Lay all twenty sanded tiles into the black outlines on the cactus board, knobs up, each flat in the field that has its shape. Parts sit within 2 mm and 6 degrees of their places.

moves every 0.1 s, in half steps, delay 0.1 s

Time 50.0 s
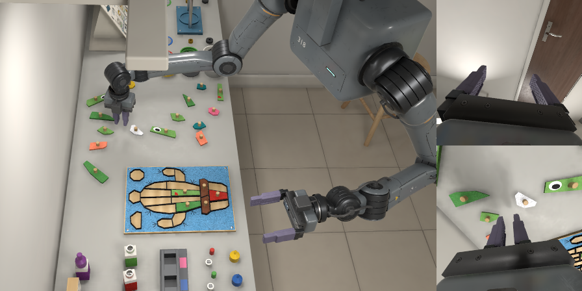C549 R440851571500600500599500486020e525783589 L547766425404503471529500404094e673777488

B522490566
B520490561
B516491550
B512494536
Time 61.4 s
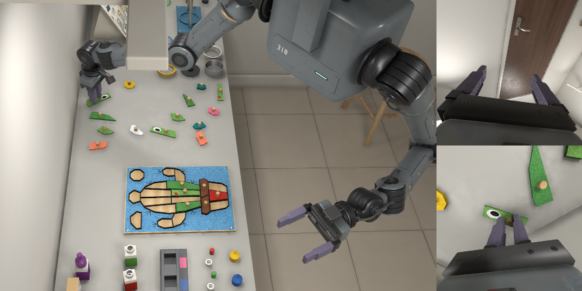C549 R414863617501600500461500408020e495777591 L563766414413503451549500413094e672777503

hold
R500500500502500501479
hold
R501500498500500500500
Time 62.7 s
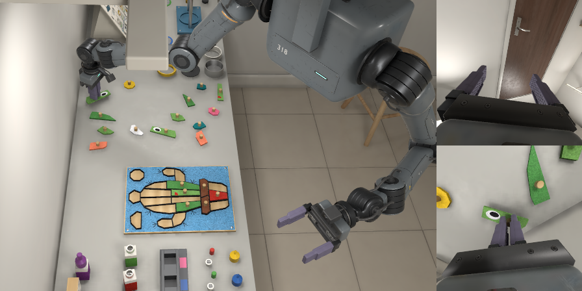C549 R414856617500600500461500408010e499780590 L563766414413503451549500413094e672777503

R529470447500508500500
R543478427499512497500
R555488408499514497500
R559498399500516500500
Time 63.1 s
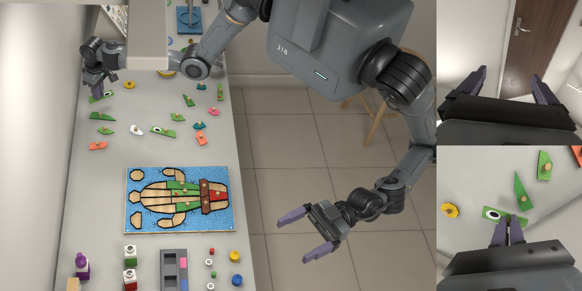C549 R422850604500600500454500411010e512786584 L563766414413503451549500413094e672777503

R561502394500516500500
R561502394500516500500
R561500394498518499500
R563500394498518499500
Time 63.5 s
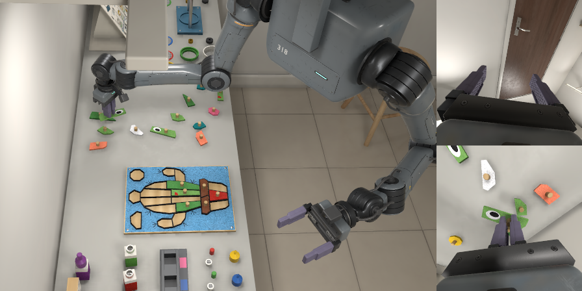C549 R435850581500600500444500417010e526790580 L563766414413503451549500413094e672777504

R561500394500516500500
R561502394501516498500
R561502394499516497500
R561500394498516499500
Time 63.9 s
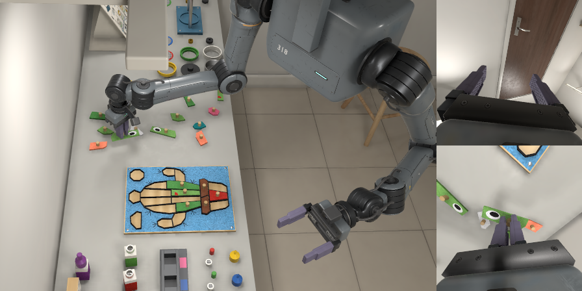C549 R447850560500600501435500424010e533791580 L563766414413503451549500413094e672777503

R563500394500516500500
R562500396500518500500
R561500395498518499500
R559500395498516499500
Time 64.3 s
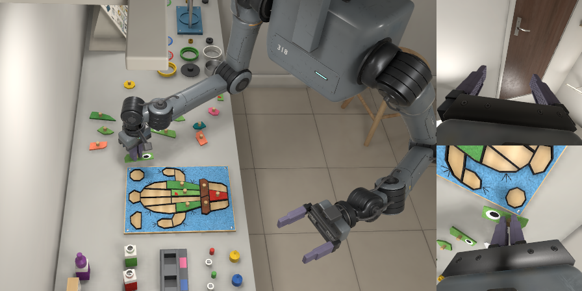C549 R463850534500600500424500435010e536791580 L563766414413503451549500413094e672777504

R553504407500514500500
R543506425500512500500
R529512449498508499500
R515518470
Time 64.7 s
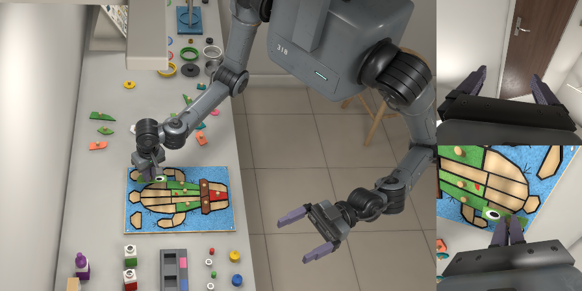C549 R474851515500600500418500443010e534791575 L563766414413503451549500413094e672777504

R508530486500502500500
R503538497
R500526500
hold
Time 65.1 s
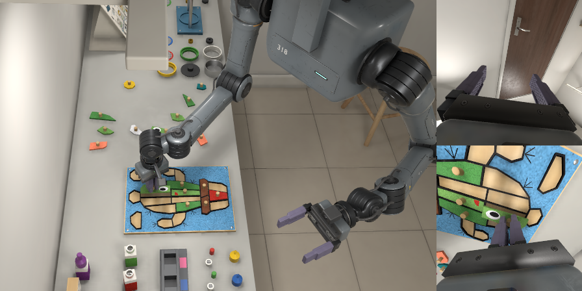C549 R475858512500600500417501444010e538791570 L563766414413503451549500413094e672777504

hold
hold
R502504501
R502508501
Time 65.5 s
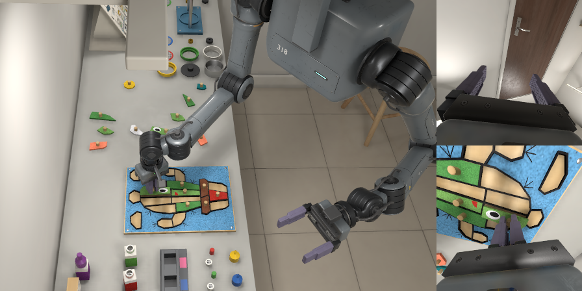C549 R475858512500600500417500444010e538791570 L563766414413503451549500413094e672777503

R503508499
R501508498
R500510500
R500508500
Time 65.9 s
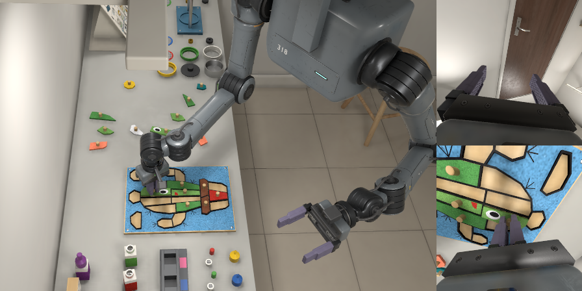C549 R475860512500600500417500444010e539791568 L563766414413503451549500413094e672777503

R500504500
hold
hold
R500500500500500500510
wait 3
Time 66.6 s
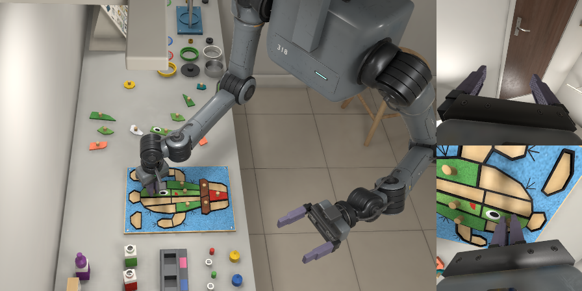C549 R475861512500600500417500444010e539791568 L563766414413503451549500413094e672777503

hold
hold
R500496500
R500476500
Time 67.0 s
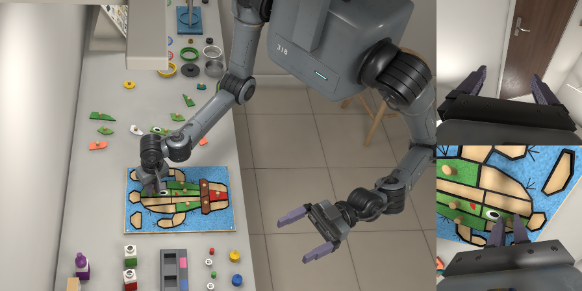C549 R475861512500600500417500444020e539791568 L563766414413503451549500413094e672777503

R498456504
R495458515500498500500
R494472530
R488484554
